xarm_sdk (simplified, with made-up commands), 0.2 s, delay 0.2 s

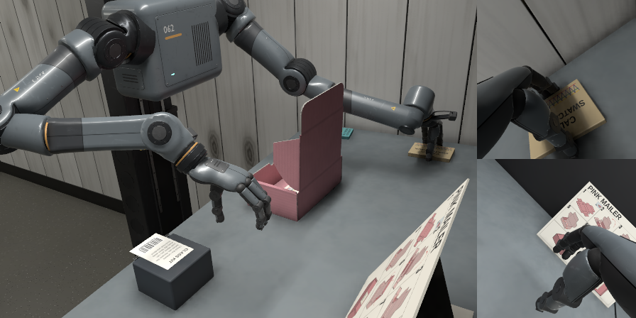R 483 -290 157, 15 5 -99, 94 30 15, 78, tips 17 -1 124, 28 94 125, 6 94 125, -17 94 121. L 647 474 16, 8 4 -100, 6 -100 -3, 90, tips 17 7 123, 28 -97 126, 6 -102 125, -17 -101 121. Base. Camera 945 -863 627, -56 71 -43, 80 59 -8
right.set_servo_cartesian([483.4, -289.9, 157.5, 171.1, -0.2, 108.0])
right.set_gripper_position(691)
right.move_thumb(17.4, -0.7, 124.0)
right.move_index(27.9, 93.8, 124.9)
right.move_middle(5.6, 93.8, 124.8)
right.move_ring(-16.8, 93.5, 121.3)
left.set_servo_cartesian([646.8, 474.1, 15.9, -178.1, -4.5, 3.1])
left.set_gripper_position(798)
left.move_thumb(17.0, 7.2, 123.4)
left.move_index(28.2, -97.3, 126.1)
left.move_middle(5.6, -101.6, 124.8)
left.move_ring(-17.4, -101.0, 121.3)
base.move(0.0, 0.0, 0.0)

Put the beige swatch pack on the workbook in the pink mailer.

right.set_servo_cartesian([483.5, -289.8, 157.4, 171.1, -0.2, 108.0])
right.set_gripper_position(697)
right.move_thumb(17.3, -0.7, 123.9)
right.move_index(28.2, 94.0, 124.9)
right.move_middle(5.6, 94.0, 124.8)
right.move_ring(-16.9, 93.7, 121.3)
left.set_servo_cartesian([646.9, 474.2, 15.8, -178.1, -4.5, 3.2])
left.set_gripper_position(598)
left.move_thumb(16.9, -12.0, 126.8)
left.move_index(28.3, -91.6, 126.9)
left.move_middle(5.6, -96.3, 124.8)
left.move_ring(-17.5, -98.3, 121.3)
